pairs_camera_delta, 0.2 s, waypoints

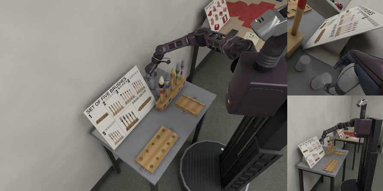R 55 -119 1322, 7 64 77, -79 50 -34, 27, tips 13 12 104, 13 66 105, 6 37 62, -8 33 55, -18 33 50. Base. Camera 1058, -7 -63 -77

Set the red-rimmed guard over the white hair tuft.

position x=+0 y=+2 z=+4 rotation rx=+0.3 ry=-0.1 rz=+0.1 grip=+1 thumb thumb_x=+0 thumb_y=+1 thumb_z=+0 index index_x=+0 index_y=-1 index_z=+0 middle middle_x=+0 middle_y=+0 middle_z=+0 ring ring_x=+0 ring_y=+0 ring_z=-1 little little_x=+0 little_y=+0 little_z=+0 | base forward=+0 left=+0 turn_left=+0.0
